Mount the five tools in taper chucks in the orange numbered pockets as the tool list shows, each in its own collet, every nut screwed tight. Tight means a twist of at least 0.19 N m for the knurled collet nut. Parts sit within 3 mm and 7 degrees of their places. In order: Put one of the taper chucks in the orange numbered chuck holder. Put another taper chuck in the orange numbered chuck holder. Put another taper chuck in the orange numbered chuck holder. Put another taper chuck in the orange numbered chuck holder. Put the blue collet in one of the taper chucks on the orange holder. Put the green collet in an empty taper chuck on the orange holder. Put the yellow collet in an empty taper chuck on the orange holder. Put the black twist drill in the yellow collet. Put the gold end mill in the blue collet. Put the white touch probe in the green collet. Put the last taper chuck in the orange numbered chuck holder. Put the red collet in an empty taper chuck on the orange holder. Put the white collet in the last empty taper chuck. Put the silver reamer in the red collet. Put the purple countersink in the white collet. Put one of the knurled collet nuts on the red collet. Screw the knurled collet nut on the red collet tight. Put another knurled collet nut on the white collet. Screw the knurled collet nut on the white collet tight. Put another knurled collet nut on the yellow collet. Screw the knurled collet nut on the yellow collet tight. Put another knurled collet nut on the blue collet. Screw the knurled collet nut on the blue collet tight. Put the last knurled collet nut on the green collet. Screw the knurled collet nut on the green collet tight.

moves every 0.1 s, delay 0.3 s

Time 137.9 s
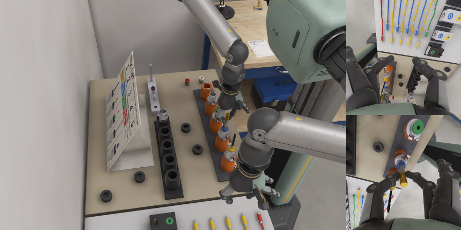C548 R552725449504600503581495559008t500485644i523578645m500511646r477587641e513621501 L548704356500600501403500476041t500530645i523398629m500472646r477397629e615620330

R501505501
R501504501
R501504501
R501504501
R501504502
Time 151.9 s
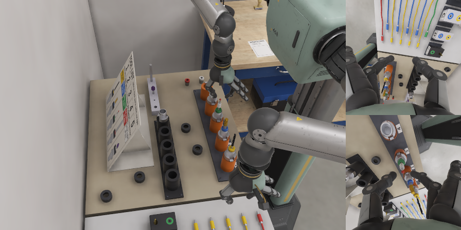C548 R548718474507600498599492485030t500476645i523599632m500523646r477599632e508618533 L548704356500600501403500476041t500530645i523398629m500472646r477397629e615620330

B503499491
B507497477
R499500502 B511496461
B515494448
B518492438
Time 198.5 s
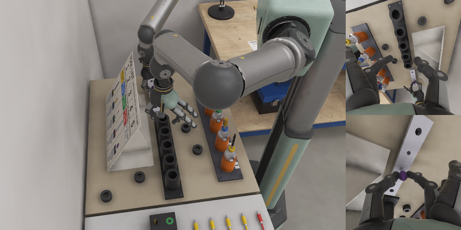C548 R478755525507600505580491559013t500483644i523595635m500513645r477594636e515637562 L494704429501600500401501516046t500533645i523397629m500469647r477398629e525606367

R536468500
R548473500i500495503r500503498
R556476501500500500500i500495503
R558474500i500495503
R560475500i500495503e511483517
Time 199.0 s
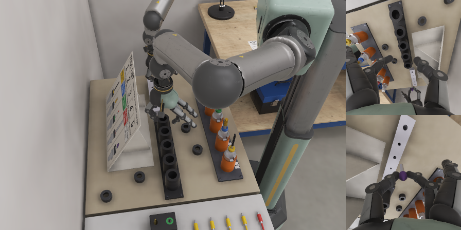C548 R487739525507600505581492559013t500483644i523585641m500513645r477586642e518624570 L494703429501600500401501516046t500533645i523397629m500469647r477398629e524605367

R559475499e510483513
R557476500e508486509
R553477500e506487505
R544483500e503490502
R535489500e501494499
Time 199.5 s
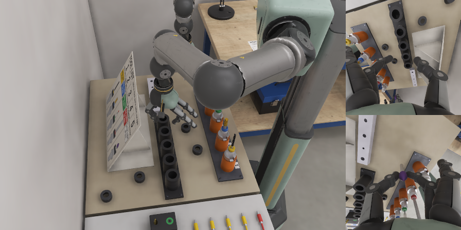C548 R519726524506600505581492559012t500483644i523579645m500513645r477586642e524615582 L494704429501600500401501516046t500533645i523397629m500469647r477398629e525607367

R523498500
R514506500
R507506500
R503502500
hold
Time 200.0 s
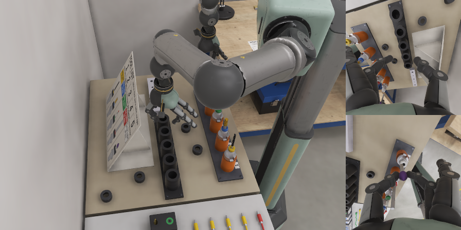C548 R540719524506600505581492559012t500483644i523578645m500513645r477586642e525611583 L494703429501600500401501516046t500533645i523397629m500469647r477398629e525606367

hold
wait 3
R501500501
R502502500
R502504500
R502504500
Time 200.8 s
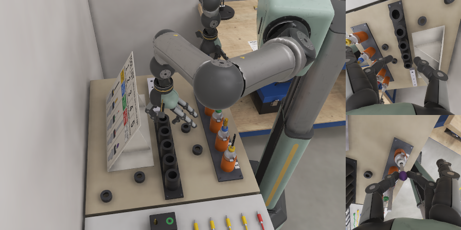C548 R541720523507600505581492559012t500483644i523578645m500513645r477586642e524612582 L494703429501600500401501516046t500533645i523397629m500469647r477398629e525606367

R502504500
R501504500
R501503500
R502503501
R502504501
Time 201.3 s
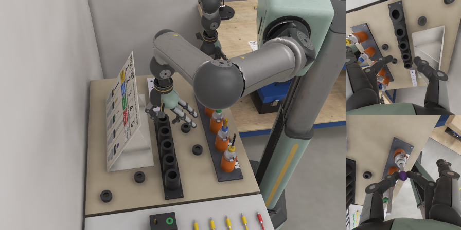C548 R542722523507600505581491559012t500483644i523578645m500513645r477586642e524614581 L494703429501600500401501516046t500533645i523397629m500469647r477398629e525606367

R501505501
R501505500
R501504500
R501504501
R502505501
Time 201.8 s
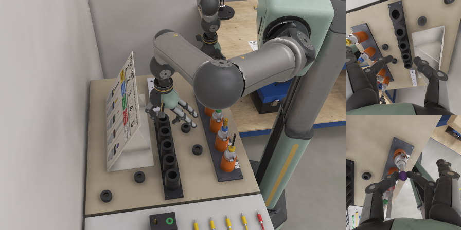C548 R542725523507600505581491559012t500483644i523578645m500513645r477586642e523616581 L494703429501600500401501516046t500533645i523397629m500469647r477398629e525606367

R502505500
R501504500
R501504501
R502505501
R502505501
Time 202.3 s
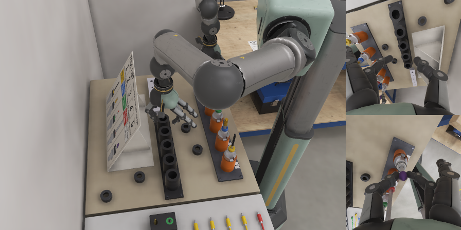C548 R542728523507600505580491559012t500483644i523578645m500513645r477586642e522619580 L494703429501600500401501516046t500533645i523397629m500469647r477398629e525606367

R501504501
R501503500
R501501500
hold
hold
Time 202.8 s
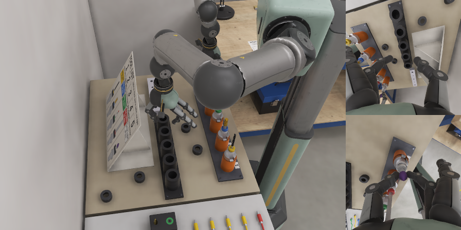C548 R542731523507600505580491559012t500483644i523578645m500513645r477586642e522622580 L494703429501600500401501516046t500533645i523397629m500469647r477398629e525606367

L501491501
L501485501
L502489501
hold
hold
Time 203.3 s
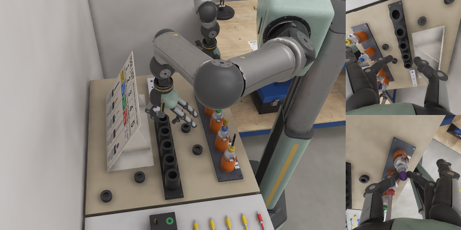C548 R542731523507600505580491559012t500483644i523578645m500513645r477587642e522622580 L494701429501600500401501516046t500533645i523397629m500469647r477398629e525605367

hold
Lt500502500i500501501m500498500r500501501
Lt500513503i500508506m500488502r500507506
Lt500524504i500517513m500473503r500518513
Lt500535501i500524515m500467501r500524515
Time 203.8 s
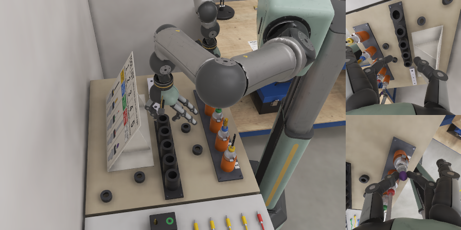C548 R542731523507600505580492559012t500483644i523578645m500513645r477587642e522622580 L494700429501600500401501516046t500533645i523397629m500469647r477398629e526605366

Lt500531498i500522512m500469498r500522512
Lt500522497m500480497r500514507
Lt500512497
Lt500509498
Lt500505498
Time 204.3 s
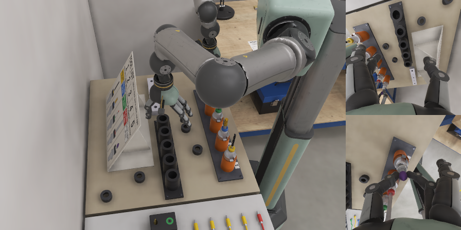C548 R542731523507600505580492559012t500483644i523578645m500513645r477587642e522622580 L494700429501600500401501516108t500562648i523419644m500436649r477419644e526605367

Rt500506498m500492498r500501499 L500498499500499500500t500502499
Rt500501500m500499500r500501500 L497496495500497500500
Rt500499500m500501500 L495496492500496500500
Rt500499500r500501499 L493498491500495500500
Rt500499499m500500499 L491501489500494500500t500497500i500504500m500503500r500504500
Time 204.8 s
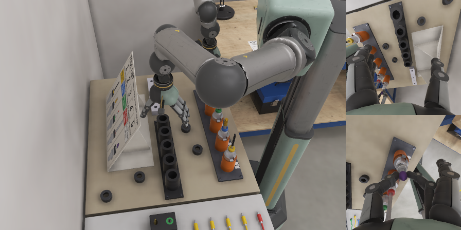C548 R542731523507600505580492559013t500483644i523578645m500513646r477586642e522622580 L494699429501600500401501515126t500575645i523426646m500426647r477426647e526605366

R501499501t500499500i500502499m500501500 L489504486500493500500t500494500i500508500m500507500r500507500
Rt500495500i500503499m500506500r500503499 L484507482499490500500t500491500i500510500m500510500r500510500
Rt500493500i500514492m500507500r500509494 L479511477499487499500t500489500i500510500m500510500r500510500e498505500
R501493501t500495500i500514492r500511492 L475516474500485499500t500491499i500510500m500510499r500510499e497507500
R501481501i500513492r500509493 L473520474500484500500t500492499i500511500m500510499r500511499e494510502
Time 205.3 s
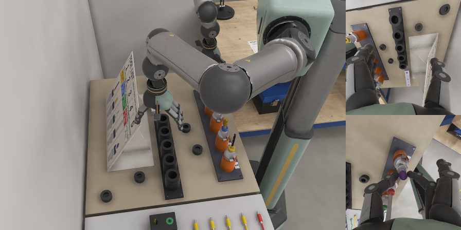C548 R542731523507600505580492559017t500481644i523578645m500516646r477586642e522622580 L488700422501600501400501503122t500571646i523432647m500431647r477431647e528608364

R499473506500502500500i500512491m500502501r500506495 L473524476500484500500t500494500i500511500m500510500r500511500e490511505
R496471517500506500500i500510492 L473527478500485499500t500494500i500512500m500510500r500511500
R491475531500510501500r500504497e529477539 L474529480500486500500t500493500i500512500m500511500r500511500e485518509
R487482544499514501500i500505496r500505496e540485550 L475531483499487500500t500492500i500512500m500511500r500512500e485523510
R484486552499517501500 L475533485500487500500t500491500i500511500m500511500r500511500e483524512
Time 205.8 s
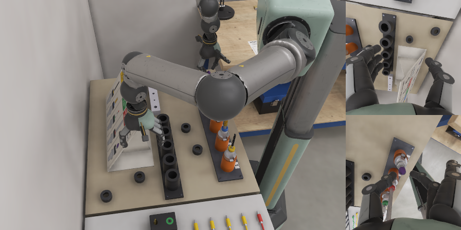C548 R541724524507600505581492558029t500476644i523594636m500522646r477595635e524616582 L474710409503600501403504477097t500560645i523446647m500445647r477446646e526612364

R483487556499518502500r500504497 L474535486500488500500t500491500i500505500m500505500r500505500e483526513
R482487556500518502500r500504496 L475536486500488501500t500490500i500505500m500505500r500505500e482527517
R482486555501519502500 L476537487500488500500t500490500m500504500e481528522
R482486555501519502500r500504496 L476539488500489500500t500490500i500502500e479528526
R482487554500518502500r500504496 L477538490500490501500t500496500i500504500m500504500r500504500
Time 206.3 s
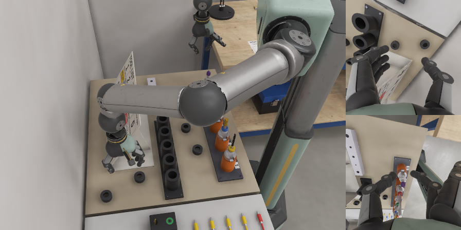C548 R533714548505600501594495534030t500476644i523603629m500523647r477599632e548609609 L459728399505600503412506453073t500550645i523462647m500460647r477461647e517623370

R483487553501518502500t500500501r500504496 L479533491500491501500t500500499i500501500m500501500r500501500
R485489549501516502500 L483528493500492500500t500499500
R488490538501513502500 L488521495500494501500t500497500i500499500r500499500
R492493525501509501500 L492515496500496501500
R496495513501505501500 L496508497
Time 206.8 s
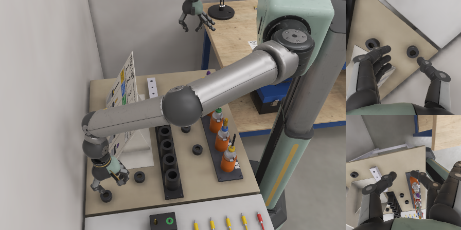C548 R523707578502600499600498499030t500476644i523603629m500523647r477599632e574613624 L446749392505600504423507436059t500541645i523465647m500464647r477465647e507639383

R500497505
hold
hold
R501500499
hold
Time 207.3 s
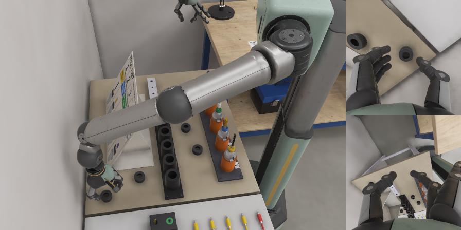C548 R519703590500600499599500484030t500475645i523603629m500523647r477599633e581615627 L441757391505600505428507431057t500538645i523465647m500464647r477465647e504646391

hold
hold
hold
hold
R501499499
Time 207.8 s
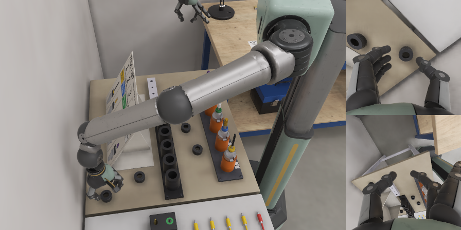C548 R519704590500600500599500484030t500475645i523603629m500523647r477599633e580615627 L441757391505600505427507431056t500538645i523465647m500464647r477465647e504646391

R501499498 L502498499
hold
L502499500
R502499500
hold
L500502500
R501499500 L497508500
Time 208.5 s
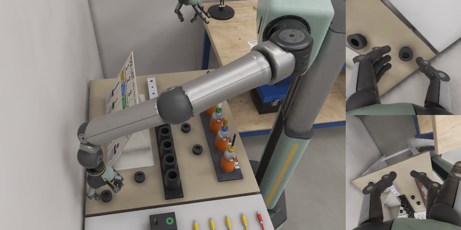C548 R519703590500600500599500485030t500475645i523603629m500523647r477599633e580615626 L441756391505600505427507431056t500538645i523465647m500464647r477465647e504646390

L496514501t500499500i500501500m500501500
L497519501t500494499i500503500m500503500r500503500
L499518500t500498500i500502500m500502500r500501500
L501512500t500496500i500504500m500505500r500505500
L502506500t500494500i500507500m500507500r500507500
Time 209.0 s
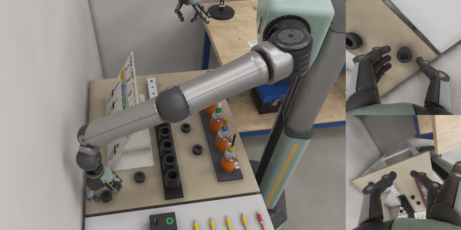C548 R519703590500600500599500484030t500475645i523603629m500523647r477599633e580615627 L440761391505600505428507431056t500538645i523465647m500464647r477465647e503650395

Lt500491500i500510500m500510500r500510500
Lt500488500i500512500m500511500r500511500
L502499499i500508500
Lt500493498i500502499m500504498r500501499
Lt500486495i500503498m500509497r500503498
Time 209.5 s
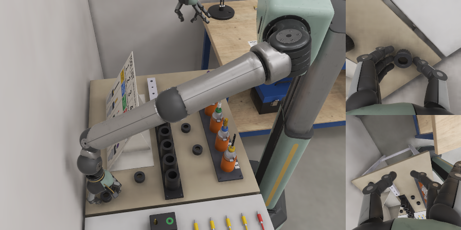C548 R519703590500600500599500484030t500475645i523603629m500523647r477599633e580615627 L439766391505600505427507432040t500530645i523473647m500473647r477473647e503657401

Lt500480491i500506497m500513495r500506497
Lt500482493m500514496r500506498
Lt500481493i500508498m500521495r500508498
Lm500524494r500508499
hold
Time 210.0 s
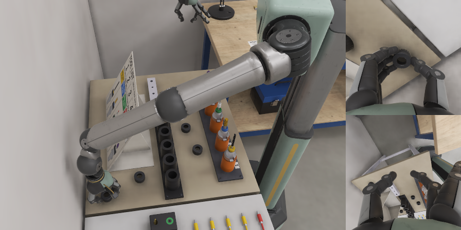C548 R519703590500600500599500484030t500475645i523603629m500523647r477599633e580615627 L439767391505600505427507432035t500523644i523482645m500470647r477480645e503657401

L502493500i500504499r500506499
L502482500
L502471500
L503464500
L503461500
